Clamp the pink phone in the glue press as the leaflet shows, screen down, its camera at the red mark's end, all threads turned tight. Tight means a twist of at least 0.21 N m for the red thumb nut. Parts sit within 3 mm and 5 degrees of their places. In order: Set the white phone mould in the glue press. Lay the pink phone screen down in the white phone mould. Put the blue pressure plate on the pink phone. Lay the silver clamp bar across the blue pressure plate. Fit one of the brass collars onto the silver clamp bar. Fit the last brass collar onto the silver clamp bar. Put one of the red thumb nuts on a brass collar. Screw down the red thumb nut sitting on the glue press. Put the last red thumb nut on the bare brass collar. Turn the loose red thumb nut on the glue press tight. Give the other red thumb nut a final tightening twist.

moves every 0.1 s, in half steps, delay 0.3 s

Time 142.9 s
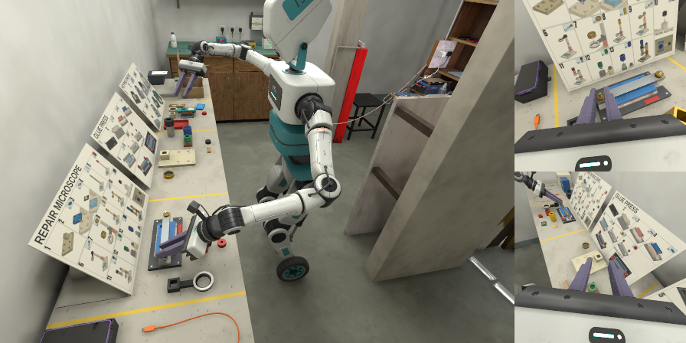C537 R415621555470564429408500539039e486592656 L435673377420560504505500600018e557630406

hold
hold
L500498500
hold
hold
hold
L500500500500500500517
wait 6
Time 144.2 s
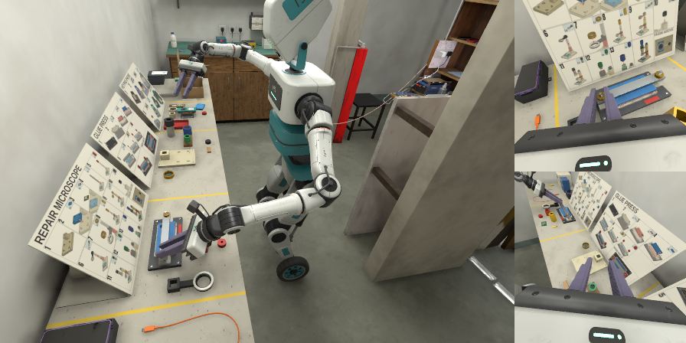C537 R415621555470564429408500539039e486592656 L435672377420560504505500600018e557629406

hold
hold
hold
L500502500
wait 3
R504506511506490498503 L501488502
R507514527511478496500 L501474502
R510526549522460495500 L496456508500506500500
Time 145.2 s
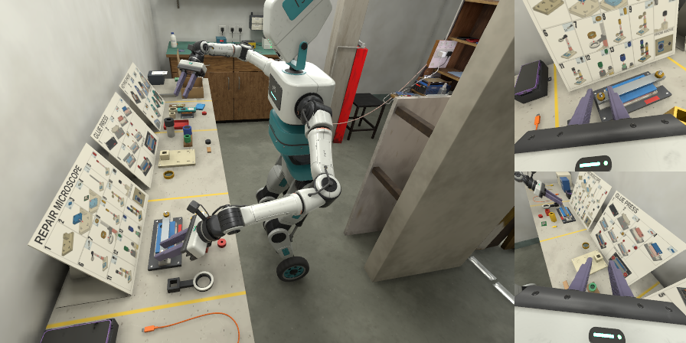C537 R415621555470564429408500539039e486592656 L435673377420560504505500600035e557629406

R514538569530442494500 L494444519500514500500
R517544583534432495500e459486459 L489444531500520500500
R516548594538430500500 L486450540500526500500
R514550601538430507500 L486460540500526500500
R511556606537432511500 L488466535500522500500
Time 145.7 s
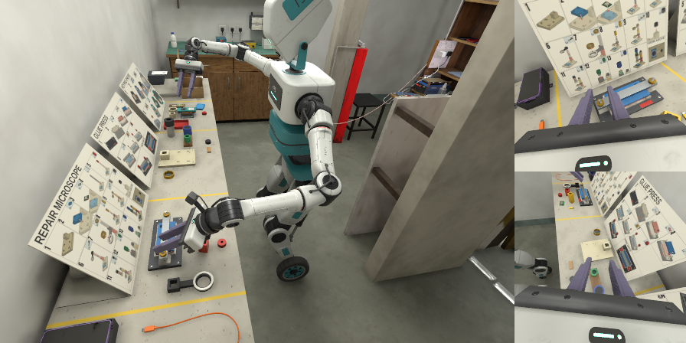C537 R417626566492575434401499510042e482592652 L434664379420560508509500600035e557626405

R508558609534434514500 L493478523502516499500
R506558608531436517500 L496488514502510499500
R501558607528440520500 L498496507
R499556606524444522500e527506531
R499556601520448523500e538506540 L500498500
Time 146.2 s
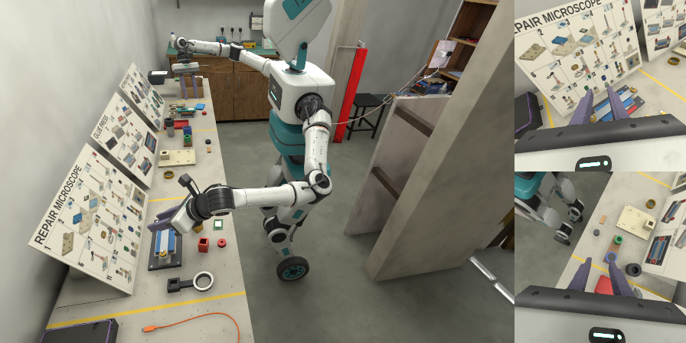C537 R420640594519593468415499447042e475590645 L431653388424560524530500595035e549626405

R498556597516452522500
R498558595513460519500
R500558595507468515500
R501560592503478510500
R501560586504490505500
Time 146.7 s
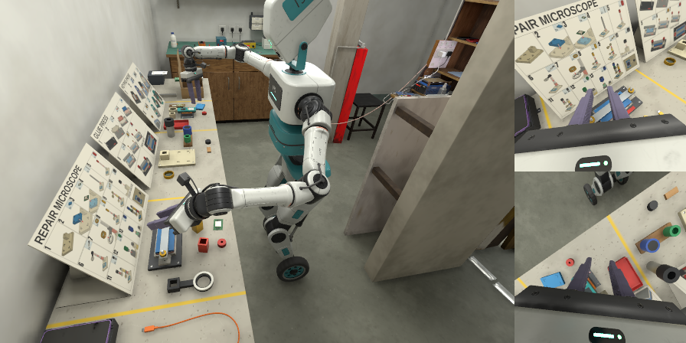C537 R420656622508600495454500411042e484594654 L431653389424560526532499595035e548626405

R503556575503496503500
R507550561
R509540533
R511528507
R508512498
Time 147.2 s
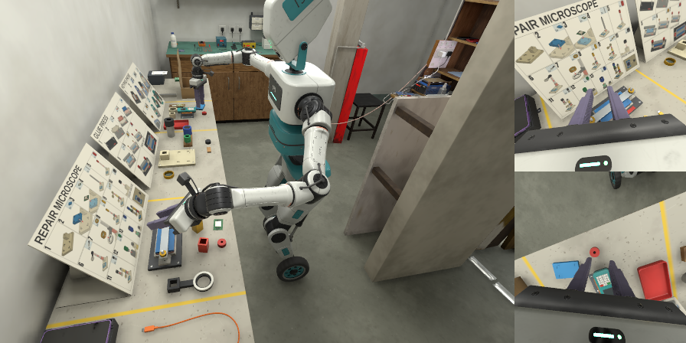C537 R420673647500600500471500404042e493600662 L431652389424560526532499595035e548626405

hold
hold
hold
hold
hold
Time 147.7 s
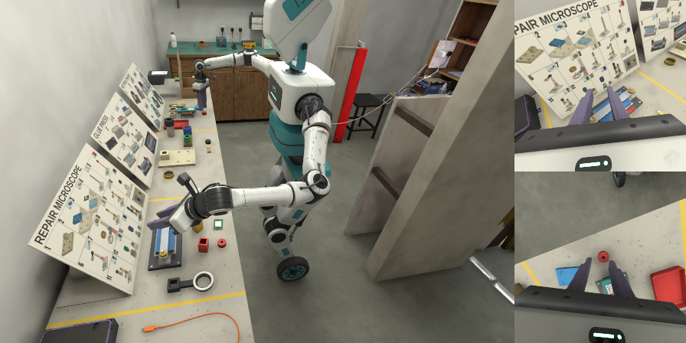C537 R422679651500600500471500404042e495601663 L431652389424560526532499595035e548626405

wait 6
R506510492
R512520486498502501500
R511526488
R504528494
R501524497
R500514500
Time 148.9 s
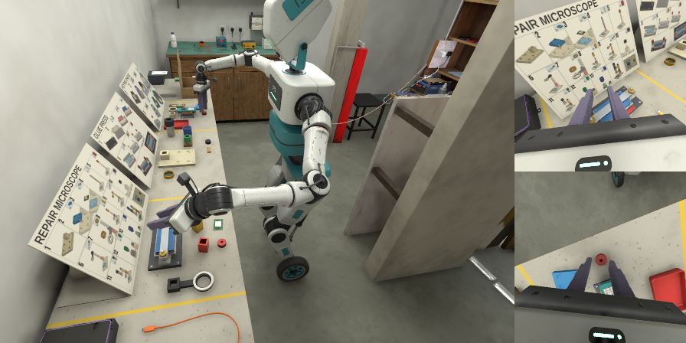C537 R423682649500600500470500405042e496602663 L431652389424560526532499595035e548626405

R500506500
R500502500
hold
hold
R500500500500500500460
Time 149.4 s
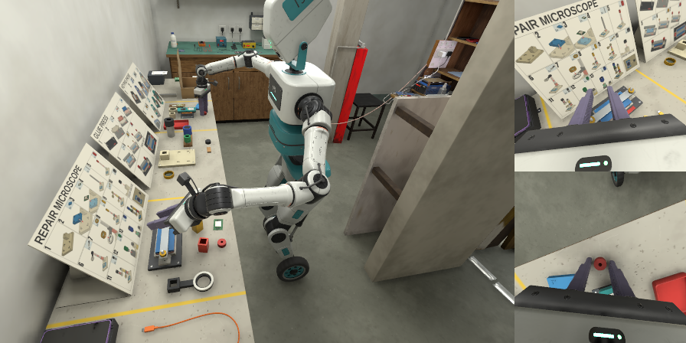C537 R424686648500600500470499405042e496603663 L431652389424560526532499595035e548626405

R500500500500500500460
R500500500500500500460
hold
R500500500500500500472
hold
R500492500
R500478500
R501460489500492500500
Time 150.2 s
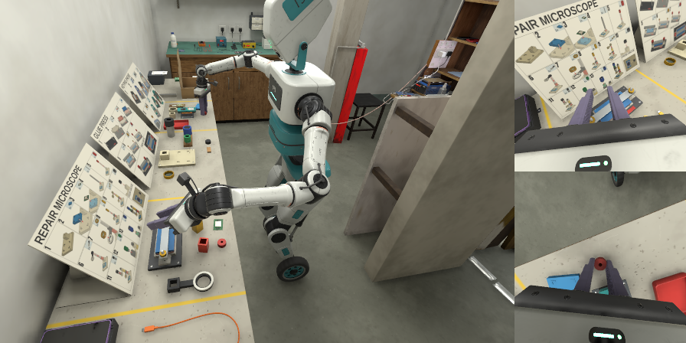C537 R424686648500600500470499405027e496603663 L431652389424560526532499595035e548626405

R503442470500480500500
R506434448502468499500e497482497
R507438430501462497500e487480492
R508444422499460498500e479484488
R509448417499462498500e479486486
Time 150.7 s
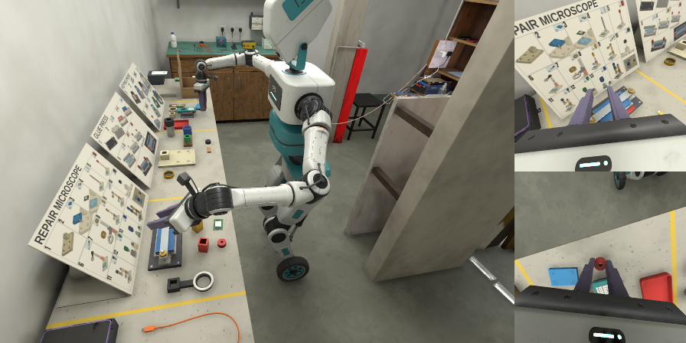C537 R424676644499600500480500402027e497601664 L431652389424560526532499595035e548626405

R510448415499468498500e473482482
R508448415499472498500
R507454420500480500500
R508464428500488500500
R507472443
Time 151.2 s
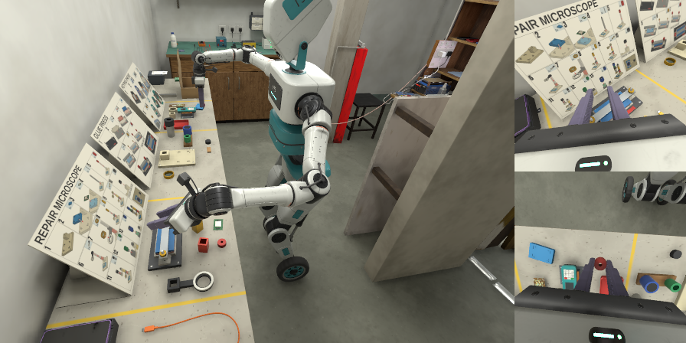C537 R427660621500600500515500401027e492596661 L431652389424560526532499595035e548626405

R502482461
R501492479
hold
hold
hold
